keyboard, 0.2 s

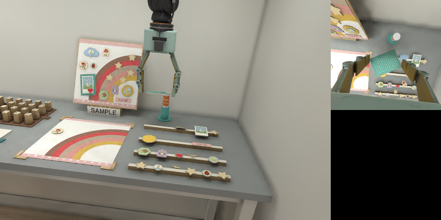R -9 289 888, 1 100 0, 99 -1 -11, 124. Camera 464, 3 39 92, 100 -8 0

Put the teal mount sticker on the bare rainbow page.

> a23 r3 s12 e7 x6
